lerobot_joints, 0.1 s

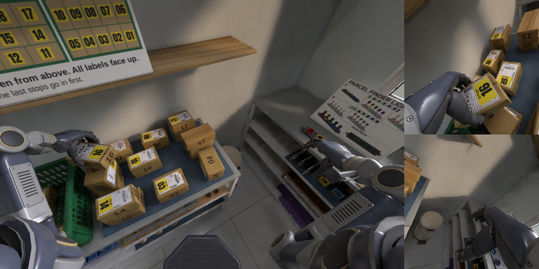R joints 47 14 7 124 39 -100 -34, 384 -386 280, 25 0 -97, 97 0 25, 89, tips 15 -5 125, 21 99 126, 4 99 125, -12 100 121, -28 98 105. L joints 76 38 -38 102 49 -96 -23, 428 435 266, 1 -1 -100, -99 12 -1, 79, tips 15 0 125, 21 -94 126, 4 -95 125, -12 -95 121, -28 -89 109. Torso joints 652. Base. Head 0 50. Camera 110 1 749, 64 0 -77, 0 -100 0
{"right_j1.pos": 46.9, "right_j2.pos": 13.8, "right_j3.pos": 7.5, "right_j4.pos": 124.3, "right_j5.pos": 38.6, "right_j6.pos": -99.8, "right_j7.pos": -34.4, "right_grip.pos": 93, "right_thumb_x.pos": 14.9, "right_thumb_y.pos": -5.5, "right_thumb_z.pos": 124.6, "right_index_x.pos": 20.8, "right_index_y.pos": 99.1, "right_index_z.pos": 125.6, "right_middle_x.pos": 4.0, "right_middle_y.pos": 98.9, "right_middle_z.pos": 125.2, "right_ring_x.pos": -12.1, "right_ring_y.pos": 99.8, "right_ring_z.pos": 121.4, "right_little_x.pos": -28.0, "right_little_y.pos": 98.4, "right_little_z.pos": 105.5, "left_j1.pos": 75.9, "left_j2.pos": 38.4, "left_j3.pos": -37.8, "left_j4.pos": 101.7, "left_j5.pos": 48.6, "left_j6.pos": -96.3, "left_j7.pos": -23.3, "left_grip.pos": 83, "left_thumb_x.pos": 15.1, "left_thumb_y.pos": 0.0, "left_thumb_z.pos": 124.5, "left_index_x.pos": 21.1, "left_index_y.pos": -94.0, "left_index_z.pos": 125.5, "left_middle_x.pos": 3.9, "left_middle_y.pos": -94.7, "left_middle_z.pos": 125.4, "left_ring_x.pos": -12.3, "left_ring_y.pos": -95.0, "left_ring_z.pos": 121.5, "left_little_x.pos": -27.7, "left_little_y.pos": -88.8, "left_little_z.pos": 109.4, "t1.pos": 651.9, "forward.pos": 0.0, "left.pos": 0.0, "turn_left.pos": 0.0, "pan.pos": 0.0, "tilt.pos": 49.9}

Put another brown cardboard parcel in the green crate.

{"right_j1.pos": 46.9, "right_j2.pos": 13.8, "right_j3.pos": 7.5, "right_j4.pos": 124.3, "right_j5.pos": 38.6, "right_j6.pos": -99.8, "right_j7.pos": -34.5, "right_grip.pos": 93, "right_thumb_x.pos": 15.1, "right_thumb_y.pos": -5.5, "right_thumb_z.pos": 124.6, "right_index_x.pos": 20.8, "right_index_y.pos": 99.2, "right_index_z.pos": 125.6, "right_middle_x.pos": 4.0, "right_middle_y.pos": 99.1, "right_middle_z.pos": 125.2, "right_ring_x.pos": -12.0, "right_ring_y.pos": 100.0, "right_ring_z.pos": 121.4, "right_little_x.pos": -28.1, "right_little_y.pos": 99.4, "right_little_z.pos": 105.3, "left_j1.pos": 77.5, "left_j2.pos": 40.7, "left_j3.pos": -35.3, "left_j4.pos": 97.4, "left_j5.pos": 47.4, "left_j6.pos": -95.2, "left_j7.pos": -24.1, "left_grip.pos": 67, "left_thumb_x.pos": 14.2, "left_thumb_y.pos": -27.9, "left_thumb_z.pos": 123.6, "left_index_x.pos": 21.0, "left_index_y.pos": -79.1, "left_index_z.pos": 126.5, "left_middle_x.pos": 3.9, "left_middle_y.pos": -85.8, "left_middle_z.pos": 125.3, "left_ring_x.pos": -11.7, "left_ring_y.pos": -89.7, "left_ring_z.pos": 121.8, "left_little_x.pos": -28.0, "left_little_y.pos": -90.2, "left_little_z.pos": 108.8, "t1.pos": 652.0, "forward.pos": -0.2, "left.pos": 0.1, "turn_left.pos": 0.0, "pan.pos": 0.0, "tilt.pos": 49.9}
